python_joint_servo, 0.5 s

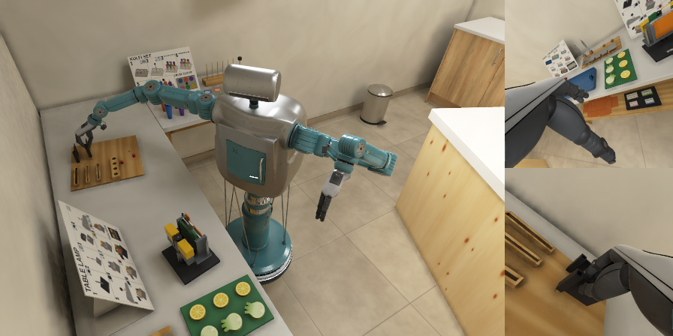R joints 90 92 -107 48 115 -31 -11, 346 -825 84, 5 -5 -100, 75 -66 7, 0, tips 15 41 124, 24 53 125, 6 55 125. L joints 131 110 -80 136 95 -93 27, 309 420 302, 0 0 -100, -100 0 0, 96, tips 15 12 123, 21 -106 124, 4 -106 125. Torso joints 283. Base. Camera 1105 562 1129, -66 -36 -66, -50 87 3
right.servo_j([1.575, 1.608, -1.873, 0.835, 2.007, -0.542, -0.184])
right.gripper.move(0.000)
right.move_thumb(0.015, 0.041, 0.124)
right.move_index(0.024, 0.053, 0.125)
right.move_middle(0.006, 0.055, 0.125)
left.servo_j([2.281, 1.912, -1.390, 2.372, 1.664, -1.624, 0.466])
left.gripper.move(0.096)
left.move_thumb(0.015, 0.012, 0.123)
left.move_index(0.021, -0.106, 0.124)
left.move_middle(0.004, -0.106, 0.125)
torso.move(0.283)
base.move(0.000, 0.000, 0.000)

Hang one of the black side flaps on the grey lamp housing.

right.servo_j([1.649, 1.670, -1.662, 0.903, 1.719, -0.737, -0.072])
right.move_thumb(0.017, 0.056, 0.119)
right.move_index(0.022, 0.046, 0.123)
right.move_middle(0.006, 0.048, 0.122)
